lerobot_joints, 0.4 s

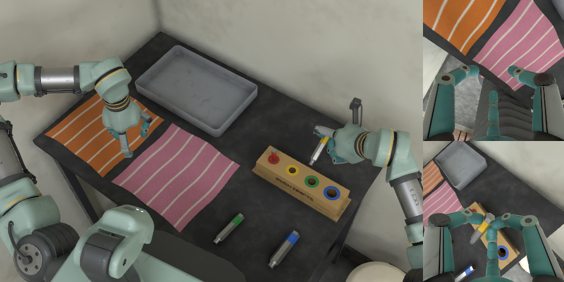R joints 77 46 -61 94 -112 77 -73, 618 -163 180, 40 58 -71, 22 -81 -54, 9, tips 0 -26 131, 6 1 130, -5 0 130. L joints 130 56 -124 119 -101 97 -5, 409 297 169, 0 0 -100, 87 -50 0, 60, tips 0 38 147, 33 -19 147, -33 -19 147. Torso joints 302. Base. Camera -111 -266 1153, 50 31 -81, 46 -89 -5
{"right_j1.pos": 76.7, "right_j2.pos": 46.0, "right_j3.pos": -60.7, "right_j4.pos": 93.8, "right_j5.pos": -111.6, "right_j6.pos": 77.4, "right_j7.pos": -73.4, "right_grip.pos": 6, "right_thumb_x.pos": 0.0, "right_thumb_y.pos": -26.3, "right_thumb_z.pos": 131.5, "right_index_x.pos": 6.0, "right_index_y.pos": 0.6, "right_index_z.pos": 130.3, "right_middle_x.pos": -4.9, "right_middle_y.pos": 0.5, "right_middle_z.pos": 130.1, "left_j1.pos": 130.5, "left_j2.pos": 56.2, "left_j3.pos": -123.7, "left_j4.pos": 119.1, "left_j5.pos": -100.6, "left_j6.pos": 97.3, "left_j7.pos": -4.7, "left_grip.pos": 42, "left_thumb_x.pos": 0.0, "left_thumb_y.pos": 37.8, "left_thumb_z.pos": 146.8, "left_index_x.pos": 32.8, "left_index_y.pos": -19.0, "left_index_z.pos": 146.6, "left_middle_x.pos": -33.0, "left_middle_y.pos": -18.8, "left_middle_z.pos": 146.7, "t1.pos": 302.4, "forward.pos": 0.0, "left.pos": 0.0, "turn_left.pos": 0.0}

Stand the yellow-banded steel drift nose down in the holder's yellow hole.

{"right_j1.pos": 64.6, "right_j2.pos": 47.3, "right_j3.pos": -52.3, "right_j4.pos": 97.2, "right_j5.pos": -99.6, "right_j6.pos": 62.3, "right_j7.pos": -96.6, "right_grip.pos": 8, "right_thumb_x.pos": 0.0, "right_thumb_y.pos": -16.7, "right_thumb_z.pos": 126.1, "right_index_x.pos": -9.0, "right_index_y.pos": -5.1, "right_index_z.pos": 116.6, "right_middle_x.pos": 10.9, "right_middle_y.pos": -6.6, "right_middle_z.pos": 116.9, "left_j1.pos": 130.5, "left_j2.pos": 56.2, "left_j3.pos": -123.8, "left_j4.pos": 119.1, "left_j5.pos": -100.6, "left_j6.pos": 97.3, "left_j7.pos": -4.7, "left_grip.pos": 42, "left_thumb_x.pos": 0.0, "left_thumb_y.pos": 37.7, "left_thumb_z.pos": 146.8, "left_index_x.pos": 33.0, "left_index_y.pos": -19.2, "left_index_z.pos": 146.8, "left_middle_x.pos": -32.8, "left_middle_y.pos": -18.6, "left_middle_z.pos": 147.0, "t1.pos": 302.5, "forward.pos": 0.2, "left.pos": 0.0, "turn_left.pos": 0.0}
